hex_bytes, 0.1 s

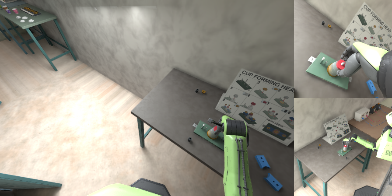R 393 654 303, 0 100 0, 64 0 77, 45, tips 15 17 125, 23 77 125, 6 76 125, -10 40 64. Base. Camera 752, 0 78 62, 100 0 0

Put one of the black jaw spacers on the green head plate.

80080080080080080087E800800800800800800800800800800800800800800800
